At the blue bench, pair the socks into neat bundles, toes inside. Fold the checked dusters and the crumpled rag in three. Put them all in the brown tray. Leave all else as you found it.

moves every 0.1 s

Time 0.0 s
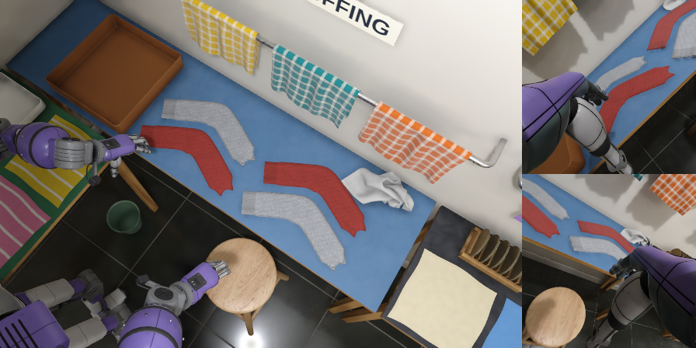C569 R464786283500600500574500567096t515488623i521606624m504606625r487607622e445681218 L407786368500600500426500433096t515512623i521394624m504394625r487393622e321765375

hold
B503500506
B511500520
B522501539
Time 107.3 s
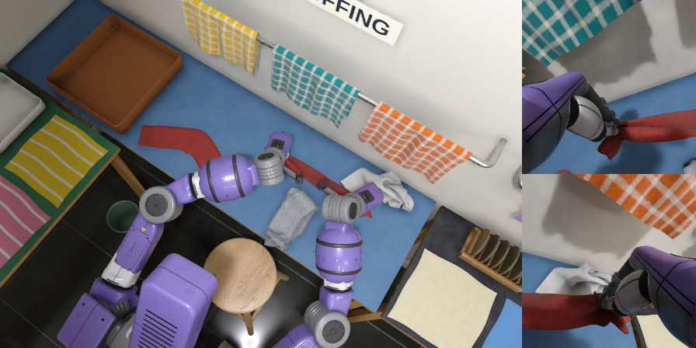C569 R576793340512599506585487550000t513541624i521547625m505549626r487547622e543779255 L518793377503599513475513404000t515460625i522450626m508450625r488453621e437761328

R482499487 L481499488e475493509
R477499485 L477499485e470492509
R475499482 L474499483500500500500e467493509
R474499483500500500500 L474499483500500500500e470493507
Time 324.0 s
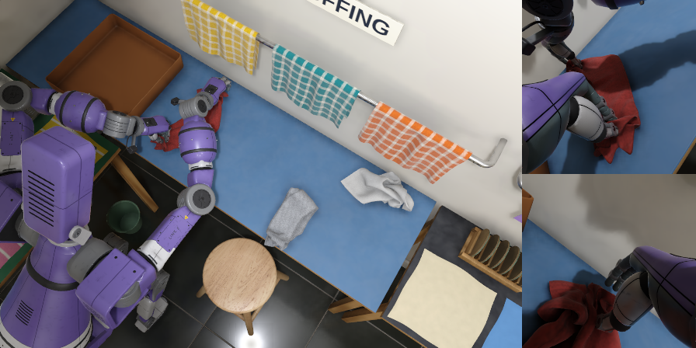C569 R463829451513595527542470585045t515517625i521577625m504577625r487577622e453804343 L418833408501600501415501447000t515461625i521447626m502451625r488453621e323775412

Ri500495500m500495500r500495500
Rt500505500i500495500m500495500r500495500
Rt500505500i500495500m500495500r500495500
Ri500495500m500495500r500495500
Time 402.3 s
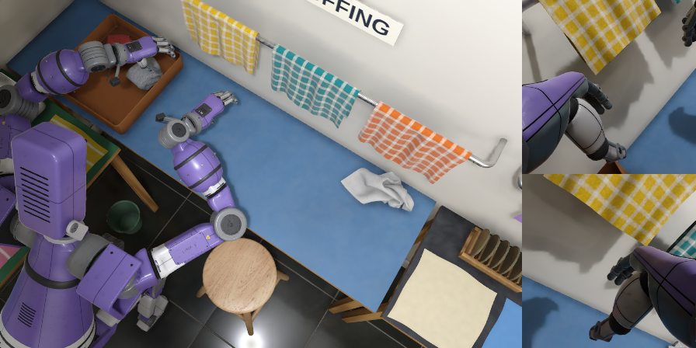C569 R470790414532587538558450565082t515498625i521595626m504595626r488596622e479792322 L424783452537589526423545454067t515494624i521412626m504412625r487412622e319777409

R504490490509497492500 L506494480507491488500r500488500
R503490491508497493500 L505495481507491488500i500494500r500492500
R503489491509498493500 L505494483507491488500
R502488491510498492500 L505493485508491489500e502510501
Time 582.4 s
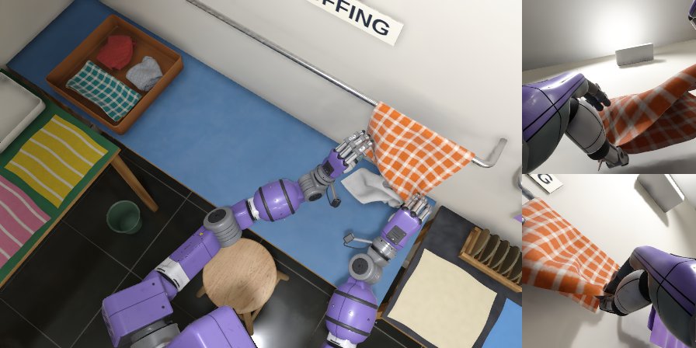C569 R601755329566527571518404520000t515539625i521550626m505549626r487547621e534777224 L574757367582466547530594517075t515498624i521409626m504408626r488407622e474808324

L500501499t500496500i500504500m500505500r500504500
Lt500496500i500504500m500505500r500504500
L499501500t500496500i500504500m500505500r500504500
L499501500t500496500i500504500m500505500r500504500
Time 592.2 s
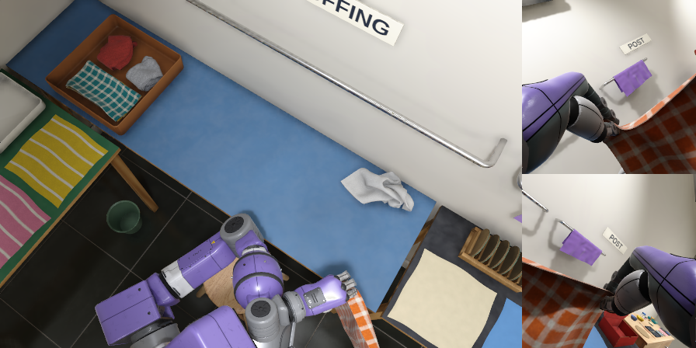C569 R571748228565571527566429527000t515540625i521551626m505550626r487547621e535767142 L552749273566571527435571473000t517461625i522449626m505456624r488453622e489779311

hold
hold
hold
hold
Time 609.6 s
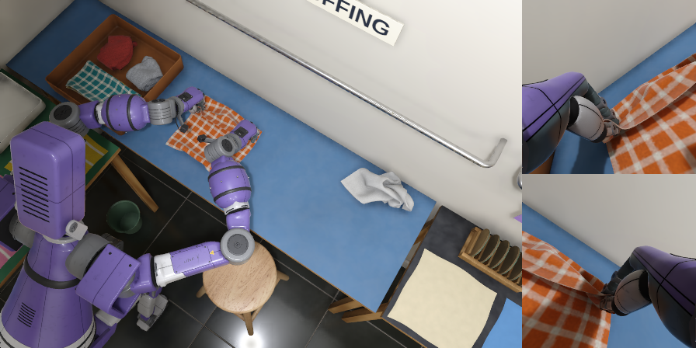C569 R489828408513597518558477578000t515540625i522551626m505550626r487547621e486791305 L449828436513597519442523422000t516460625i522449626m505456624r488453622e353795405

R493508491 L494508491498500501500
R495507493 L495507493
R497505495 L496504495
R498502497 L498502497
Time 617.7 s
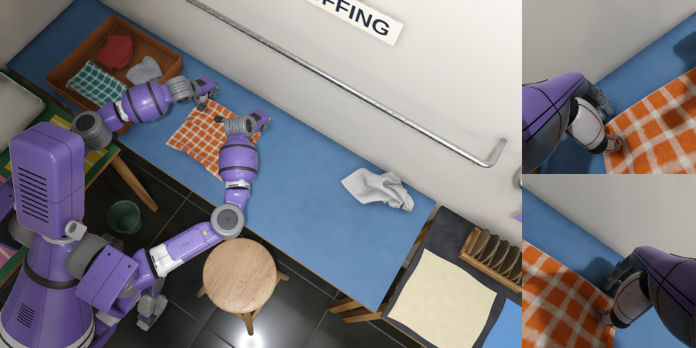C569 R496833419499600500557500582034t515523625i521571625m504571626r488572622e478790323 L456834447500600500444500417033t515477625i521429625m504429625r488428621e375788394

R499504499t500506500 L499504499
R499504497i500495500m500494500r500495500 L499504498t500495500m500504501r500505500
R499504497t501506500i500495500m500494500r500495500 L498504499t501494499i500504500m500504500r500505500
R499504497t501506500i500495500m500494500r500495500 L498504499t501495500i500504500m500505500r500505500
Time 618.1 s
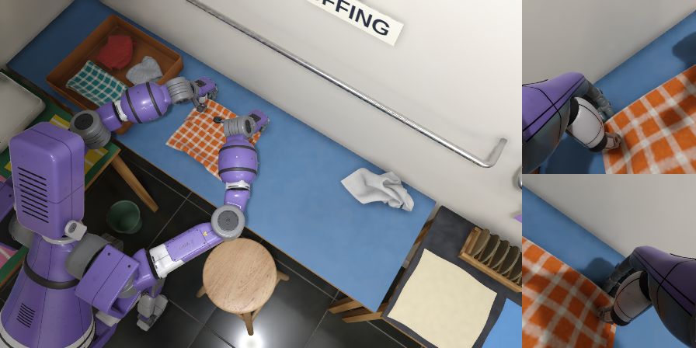C569 R496833418499600500557500582022t515527625i521565625m504564626r488566622e479790322 L455834446500600500444500417024t514473624i521433625m504434625r488434621e373789395

R499504497i500495500m500494500r500495500 L498504498t501495500i500504500m500505500r500505500
R499505497t500506500i500494500m500494500r500495500 L498504498i500504500m500505500r500505500
R499505498t500506500i500494500m500494500r500495500 L498504498t500496500i500504500m500505500r500505500
R499505497t500506500i500494500m500494500r500495500 L498504498t501496500i500504500m500505500r500505500
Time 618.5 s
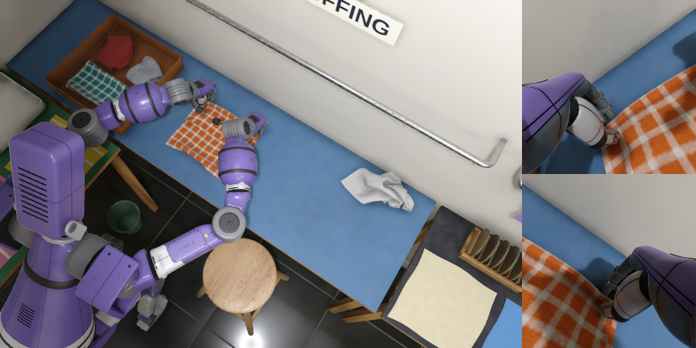C569 R495833417499600500557500582012t515532625i521559626m504558626r488560622e480790321 L454834445500600500444500417014t515468624i521438625m504439625r488440622e371789396

R499505497t500507499i500494499m500493499r500495500 L498504498t500496500i500504500m500505500r500505500
R498505496i500493499m500492499r500495500 L498504498t500496500i500505500m500506499r500505500
R498505496t500502499i500492499m501497498r500495500 L498504498t500496500i500505500m500506499r500505500
Rt501511497i500493498m501495497r500492500 L498504498t500496500i500505500m500506499r500505500
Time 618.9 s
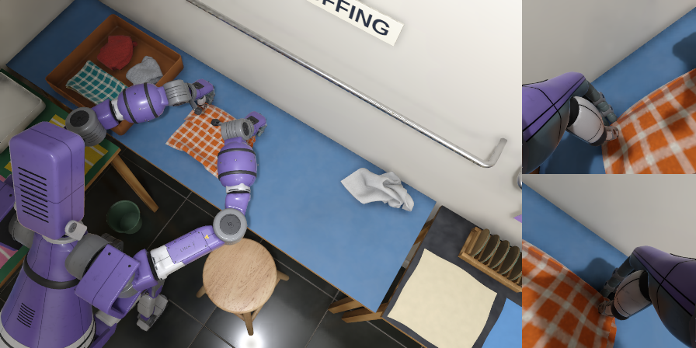C569 R494833416500600500557500582006t515534625i521556627m503554627r488553622e480790320 L454834444500600500444500417004t515462624i521443626m504445626r488447622e369789398

Rt502526491i499486494m501490495 Lt500496500i500505500m500506500r500505500
R500504499t504537483i498480490m501487494 Lt500496500i500506500m500506500r500505500
Rt504537480i498479489m501487494 Lt500495500i500506499m500507499
Rt504536480 Lt500497500i500508498m500501499
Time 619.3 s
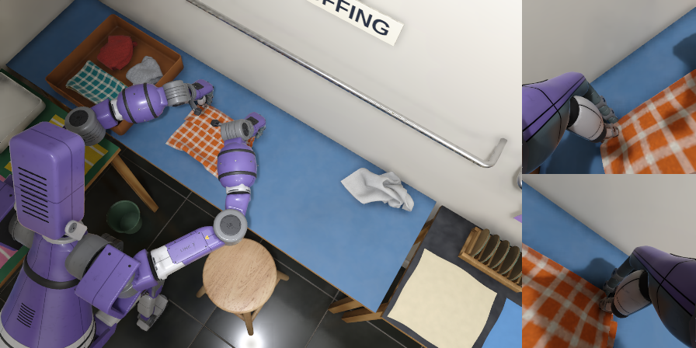C569 R494833415499600500557500582000t516540624i522554626m503552625r488547622e480790319 L454833444500600500444500417000t515461625i521447626m504449627r488452622e369789398

Ri497478489 Lt501483494i499511496m501507497
Lt503470486i498519492m501511494
R501503500500500500500i498477488 L499504500t505460478i497525488m501515492
R501499500501500499500 L499501500501500500500
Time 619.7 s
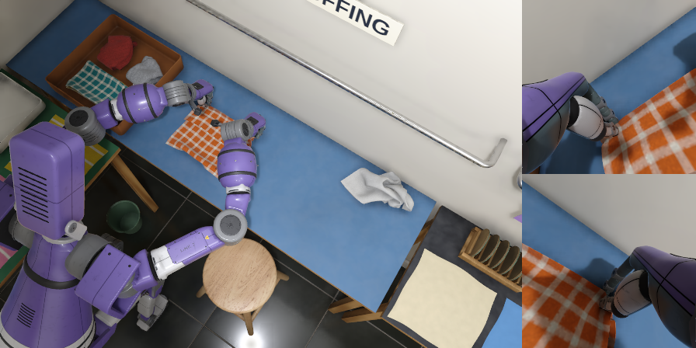C569 R494834415499600500557500582000t517540624i522554626m501550625r488547622e480790319 L453833444500600500444500417000t515460625i521448626m503449626r488453622e368789398

R500495499501500498500 L499497500502500499500
R500490499502500497500 L499492500503500498500
R500486499503500497500 L499487500503500498500
R500484499504500498500 L499484500503500498500
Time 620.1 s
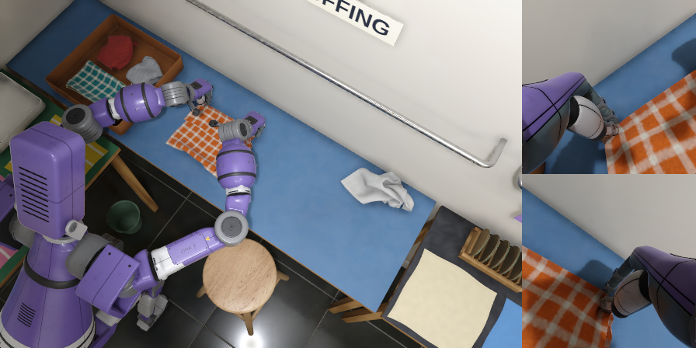C569 R494831415503600503557496582000t516541624i520555626m501550625r488547622e481789318 L453831444502600503444504418000t516460625i522448626m506450626r488453622e366788399

R499484498504500498500t504535481 L499484499503500498500
R498485497504500498500 L497485497503500498500
R498485496503500498500 L496486496503500498500
R497485495503500498500 L496485495504500498500
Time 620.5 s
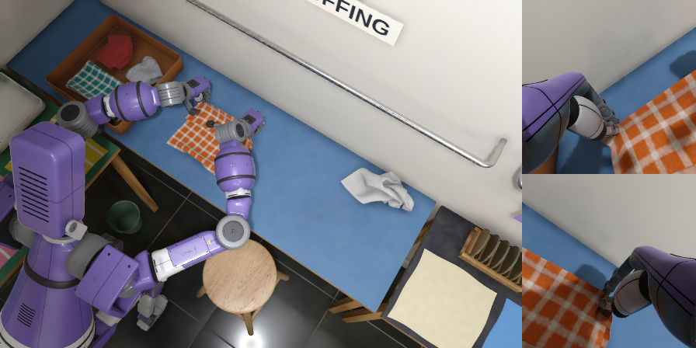C569 R493824414506599509556489582000t516541624i520555626m501550625r488547622e483788315 L453824443505600508444510418000t516459625i522448626m506450626r488453622e362786401

R496486494503500498500 L496486494504500498500
R496488494503500498500 L495487493503500498500
R497489494502500498500 L495489494502500498500
R497491495502500498500 L496491495502500499500
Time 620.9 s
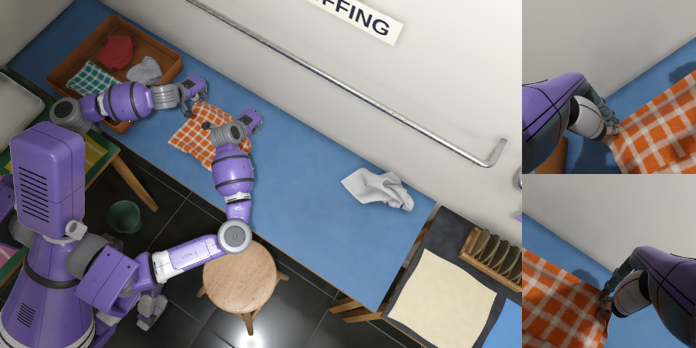C569 R492818412509599513556484581000t516541624i520555626m501550625r488547622e484787312 L451818440509599513444516419000t516459625i522448626m506450626r488453622e358785403

R498493496 L497494496
R499496498 L498497497501500500500
hold
hold
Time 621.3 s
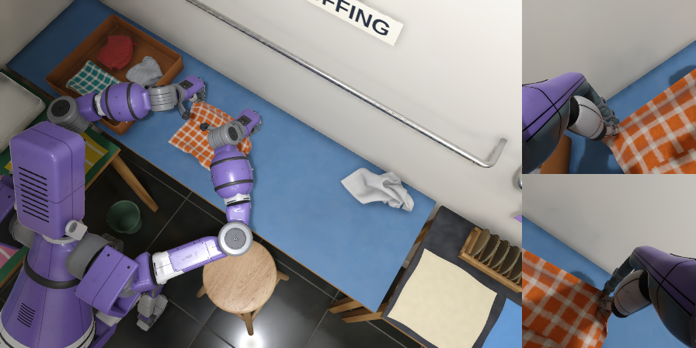C569 R491816411510599514556483581000t516541624i520555626m501550625r488547622e484786310 L450817439509598515444517419000t516459625i522448626m506450626r488453622e357784404

hold
hold
R499494497502500499500 L499494498501500499500e497494501
R497487494503500498500 L497486495502500498500
R495478491504500497500e503491490 L495477492504500497500
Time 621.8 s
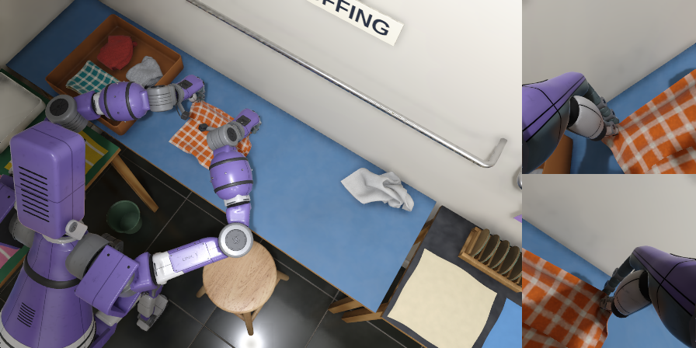C569 R491814410511598516555480581000t516541624i520555626m501550625r488547622e485786309 L450814438510598516444519419000t516459625i522448626m506450626r488453622e356782404

R493475490505500497500e504490487 L493474490505500497500
R492473490505500497500 L492472490505500496500
R492473490505500497500 L492472490505500496500
R491471491505500497500 L492471491505500496500e489487502
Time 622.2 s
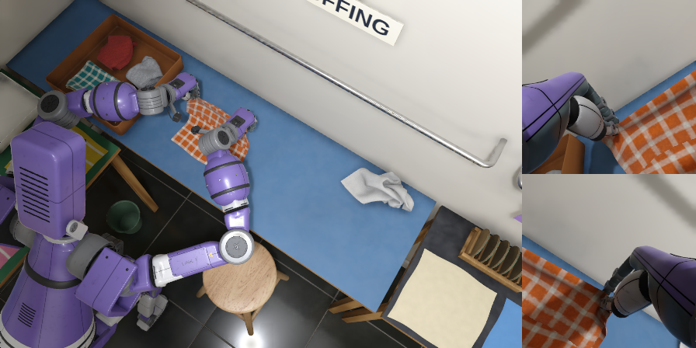C569 R488803406516596523554472579000t516541624i520555626m501551625r488547622e486782304 L447803435516596523446528421000t516459625i522448626m506450626r488453622e351779406

R490472490505500497500 L491472491505500497500e490485501
R490473491505499497500 L490473492504500497500
R489472492505499497500 L489472492504500497500i497524488
R488472494504499497500 L487472494504500498500
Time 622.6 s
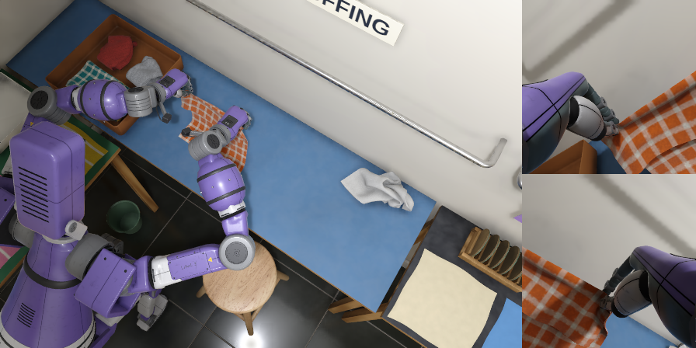C569 R484793403520594529553465577000t516541624i520555626m501551625r488547622e486779301 L443793432520594528447535422000t516459625i522448626m506450626r488453622e346773406

R486471496503499498500 L486471496503500498500
R484472498503499498500 L484472498503500498500
R482471499503499498500 L482472499503500498500e484487501
R481473500503499498500 L481474500503500498500e483488500
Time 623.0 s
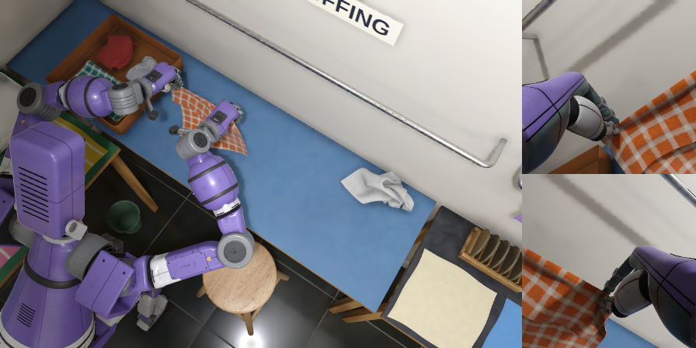C569 R479781402522591534550459576000t516541624i520555626m501551625r488547622e485774303 L437781430523591533448540424000t516460625i522448626m506450626r488453622e341769407

R481475501503499498500 L481474501504500498500e483489500
R481478502504499498500 L481478502504500498500e482491500
R481480503503499498500 L481480503503500498500
R480483504502499498500e494487510 L480483504502500498500
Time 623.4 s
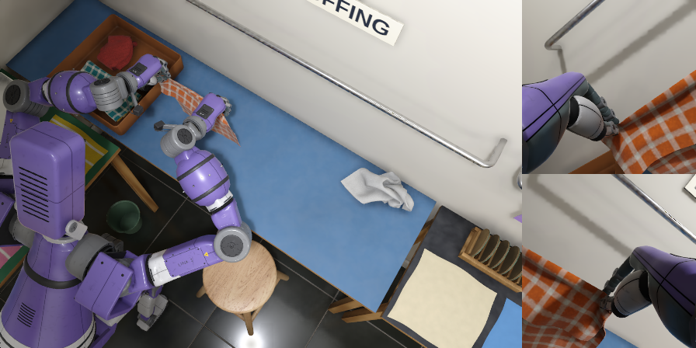C569 R470770403525589539548453575000t516541624i520555626m501551625r488547622e484770307 L429770431526589538450546427000t516460625i522448626m506450626r488453622e333765407

R479484507502499498500 L478484507
R477484509502499499500 L477485509501500499500
R477486511502499499500 L476486511502500499500
R475486513502498499500 L474486513
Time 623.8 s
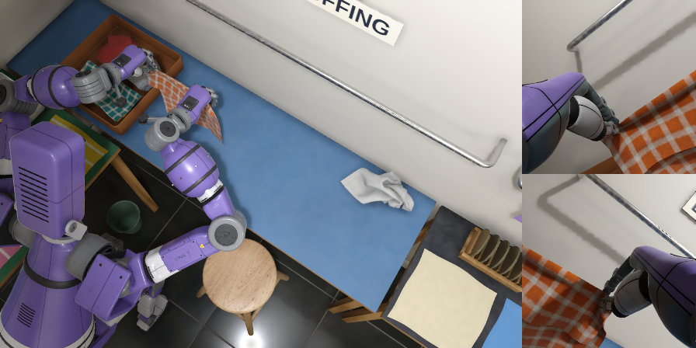C569 R461763406526587542546451574000t516541624i520555626m501551625r488547622e480765314 L420763435528587540451549428000t516460625i521448626m506450626r488453622e325764407

R473487514 L473487515501500499500
R472488515501499499500 L472488516501500499500
R472490516502499499500e483487521 L472490516502500499500
R473492516502498499500e484488518 L472492516e476503497
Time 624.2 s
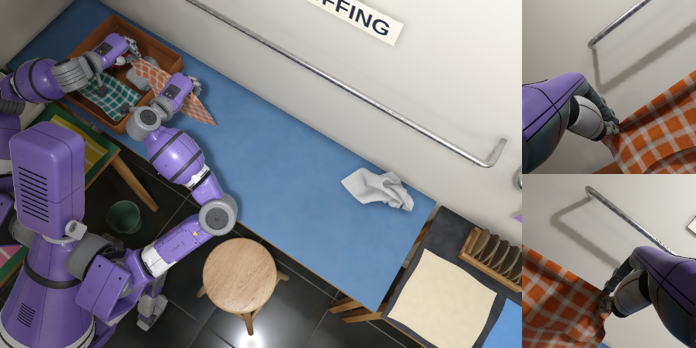C569 R449758413526586544543449574000t516541624i520555626m501551625r488547622e474761323 L408758441529586542451551429000t516460625i521448626m506450626r488453622e315766407

R474494514 L474494514501500499500e476502496
R484497508 L484496509
R493499503 L494499504
R500500500501500500500
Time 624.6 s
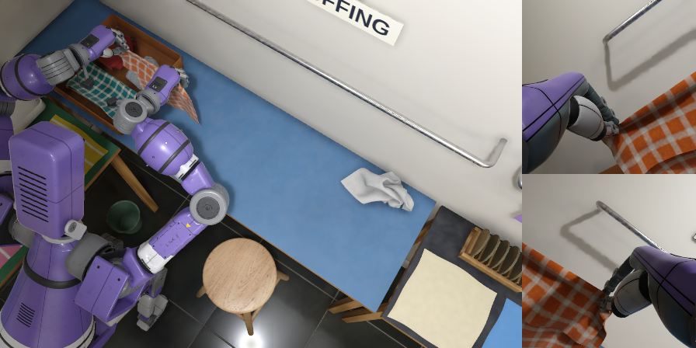C569 R442757417526585545542448574000t516541624i520555626m501551625r488547622e469758327 L401756445530585542452552430000t516460625i521448626m506450626r488453622e309766406

hold
R500500500
L499500500
R492499504 L491499504501500500500
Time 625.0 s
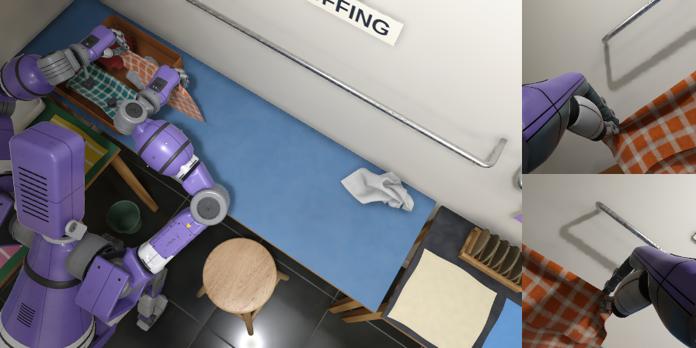C569 R442757417526585546542447574000t516541624i520555626m501551625r488547622e470758327 L401757445530585542452552430000t516460625i521448626m506450626r488453622e309766406

R481499510500499500500 L480499510
R473498514 L473499514
R472498514500499499500 L472498514
R473499513 L473498514
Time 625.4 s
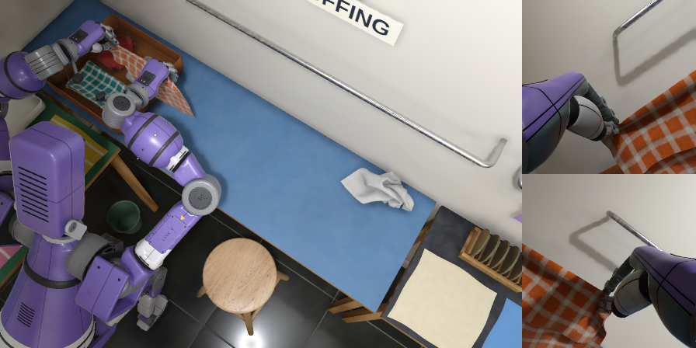C569 R433756422526585546541447574000t516541624i520555626m501551625r488547622e463756334 L392756450530585543452553430000t516460625i521448626m506450626r488453622e302769404

R473499514501499500500e480493515 L472499515
R472499515501498500500 L472500515e480505493
R472499515 L472499514e480504492
R472499514500499500500 L472499514e482502492
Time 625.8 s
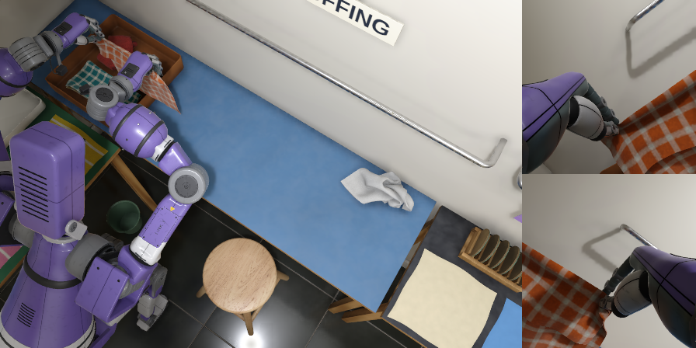C569 R423756427525585547540447575000t516541624i520555626m501551625r488547622e455754340 L382756455530585543452553430000t516460625i521448626m506450626r488453622e294771402

R472500513500499500500 L471500514
R472499513 L471499514
R471499512500499500500 L471499513
R472499512500499500500 L472500512
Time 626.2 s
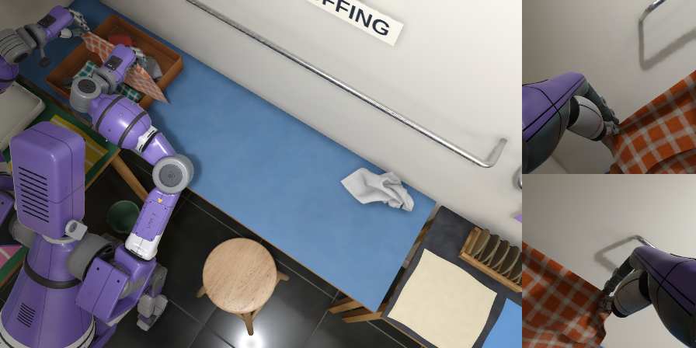C569 R410755433525585547539447575000t516541624i520555626m501551625r488547622e445752347 L369755462530585543452553430000t516460625i521448626m506450626r488453622e288773399

R471500511500498500500 L471500511
R471501510e475495508 L470500510
R469501510500498501500e473488504 L469501510
R468501510e471484501 L468502511499499500500
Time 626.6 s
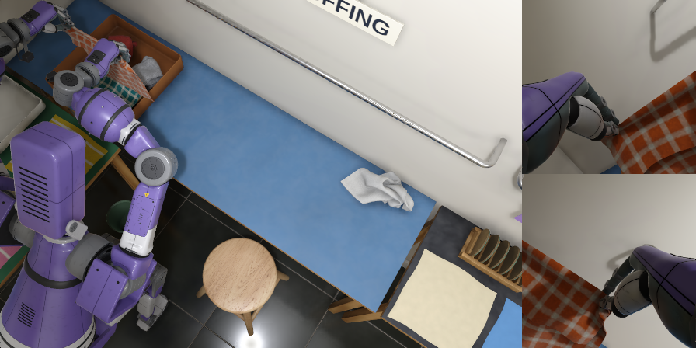C569 R398756438523585547537447577000t516541624i520555626m501551625r488547622e434750350 L357756466530585543452553430000t516460625i521448626m506450626r488453622e282775396

R467502510499499501500e468487502 L467503511499499501500
R467504508499499500500e469494504 L467504508499500501500
R468506505499498501500e474500505 L468506505499500501500
R472507499499498501500 L472506499499500501500
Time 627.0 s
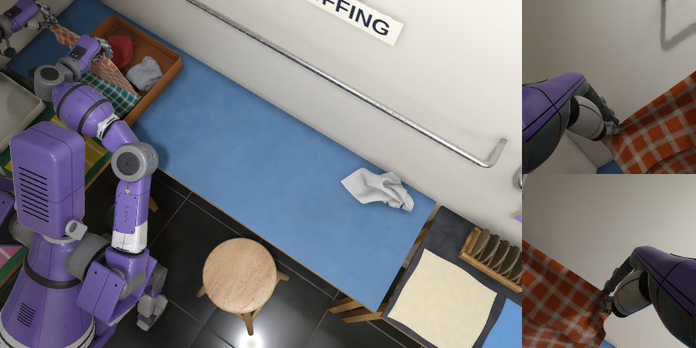C569 R384757441522586546536449578000t516541624i520555626m501551625r488547622e421747352 L343757469529586542451551429000t516460625i521448626m506450626r488453622e277776392

R477507493 L476507493498500501500
R481508488498499500500 L480509488498500501500
R484510485498500501500 L484510486498500501500
R487510486498500501500 L488510486498500502500
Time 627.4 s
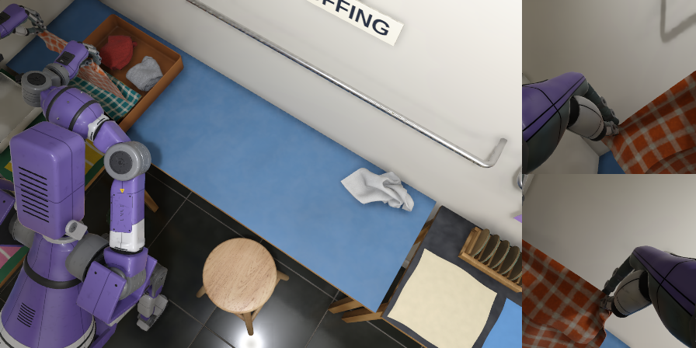C569 R376760438520587545536451579000t516541624i520555626m501551625r488547622e418747352 L335760466528587540451549428000t516460625i521448626m506450626r488453622e271779387

R490509488498500501500 L491508488
R495505492 L495505493499500501500
L498503497499500500500
L500501499
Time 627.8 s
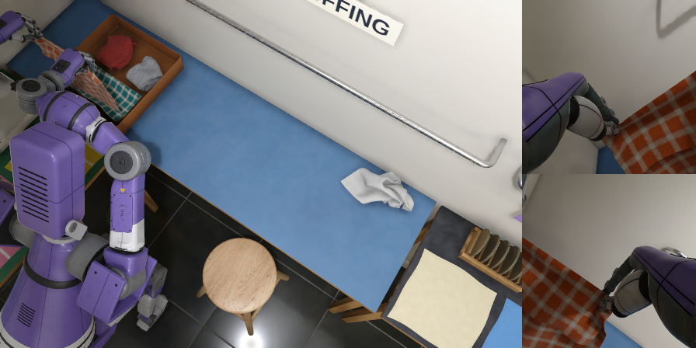C569 R373763433519588543536453580000t516541624i520555626m501551625r488547622e418748353 L332763462527588539450547427000t516460625i521448626m506450626r488453622e268780384

hold
hold
hold
hold
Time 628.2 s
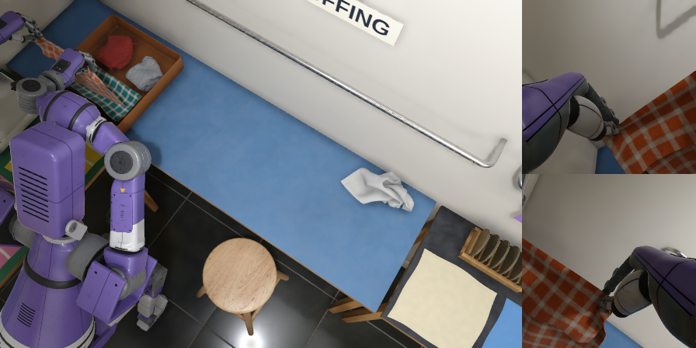C569 R373763433519588543536453580000t516541624i520555626m501551625r488547622e418748353 L332763462527588538450547427000t516460625i521448626m506450626r488453622e268780384

hold
hold
hold
hold
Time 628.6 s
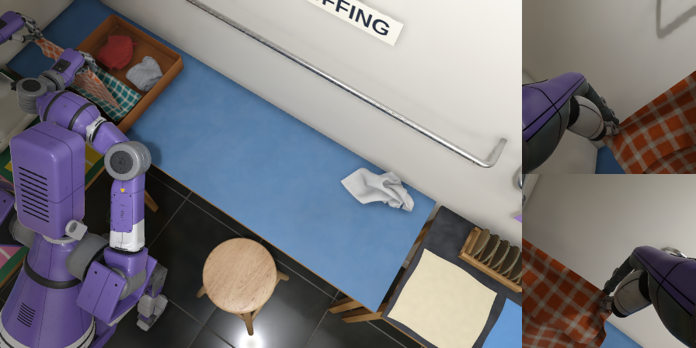C569 R373763433519588543536453580000t516541624i520555626m501551625r488547622e418748353 L332763462527588538450547427000t516460625i521448626m506450626r488453622e268780384

hold
hold
hold
hold
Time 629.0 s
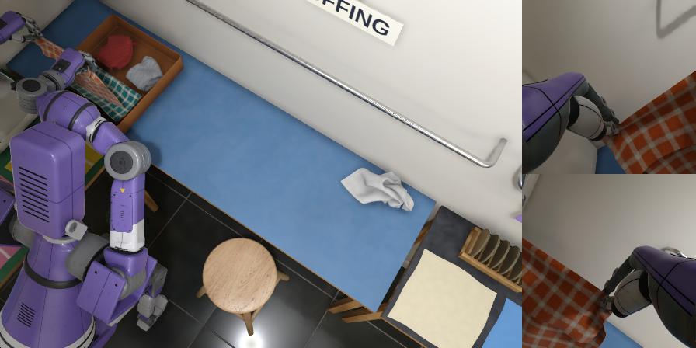C569 R373763433519588543536453580000t516541624i520555626m501551625r488547622e417748353 L332763462527588538450547427000t516460625i521448626m506450626r488453622e268780384

hold
hold
hold
hold
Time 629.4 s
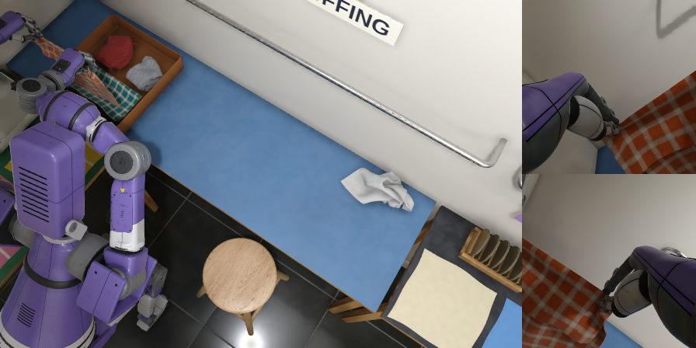C569 R373763433519588543536453580000t516541624i520555626m501551625r488547622e417748353 L332763462527588538450547427000t516460625i521448626m506450626r488453622e268780384

hold
hold
hold
hold
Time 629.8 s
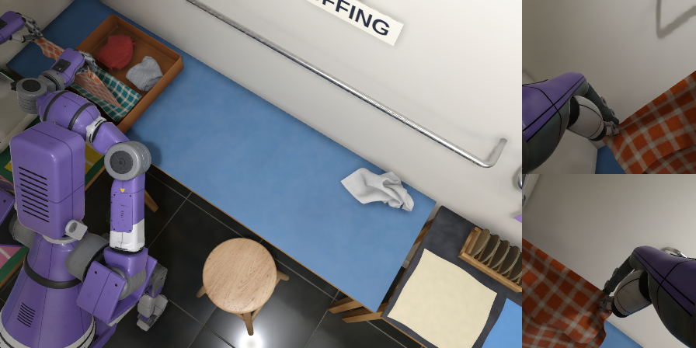C569 R373763433519588543536453580000t516541624i520555626m501551625r488547622e418748353 L332763462527588538450547427000t516460625i521448626m506450626r488453622e268780384

hold
hold
hold
hold
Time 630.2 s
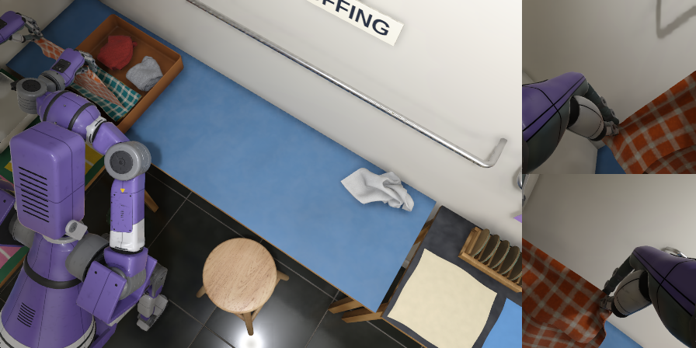C569 R373763433519588543536453580000t516541624i520555626m501551625r488547622e418748353 L332763462527588538450547427000t516460625i521448626m506450626r488453622e268780384

hold
hold
hold
hold
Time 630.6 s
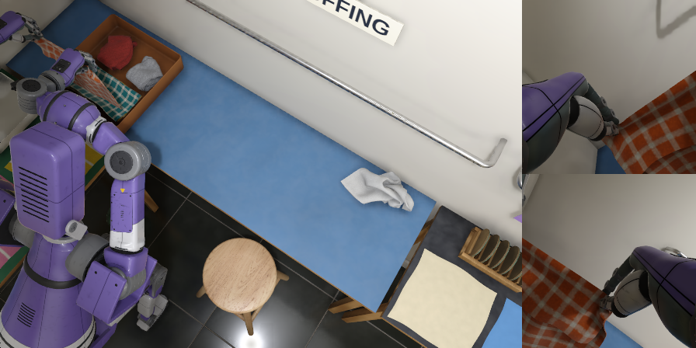C569 R373763433519588543536453580000t516541624i520555626m501551625r488547622e418748353 L332763462527588538450547427000t516460625i521448626m506450626r488453622e268780384

R500501500
R500503500500500502500 L500500500501500501500
R499506500501500503500 L499500499501500503500
R499507499501500504500 L499500499502500504500
